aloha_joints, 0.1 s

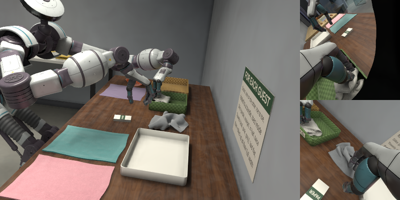R joints 108 58 -60 108 68 -74 28, 791 -261 931, 0 -1 -100, 95 31 0, 49, tips 21 23 153, 30 93 154, 6 93 154. L joints 106 26 -53 67 97 -95 -67, 853 98 861, 0 0 -100, 26 97 0, 0, tips 20 -52 154, 32 -68 156, 6 -58 152. Torso joints 292. Base. Camera 982 -1565 1402, -10 94 -33, 99 13 9
[1.844, 0.452, -0.917, 1.168, 1.691, -1.653, -1.175, 0.00, 0.020, -0.052, 0.154, 0.032, -0.068, 0.156, 0.006, -0.058, 0.152, 1.885, 1.010, -1.055, 1.878, 1.180, -1.291, 0.496, 0.42, 0.021, 0.023, 0.153, 0.030, 0.093, 0.154, 0.006, 0.093, 0.154, 0.292, 0.000, 0.000, 0.000]

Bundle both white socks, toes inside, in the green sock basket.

[1.844, 0.452, -0.917, 1.169, 1.691, -1.654, -1.175, 0.17, 0.022, -0.036, 0.153, 0.030, -0.083, 0.156, 0.005, -0.080, 0.154, 1.885, 1.010, -1.055, 1.878, 1.180, -1.291, 0.496, 0.42, 0.022, 0.023, 0.153, 0.030, 0.093, 0.154, 0.006, 0.093, 0.155, 0.292, 0.000, 0.000, 0.000]
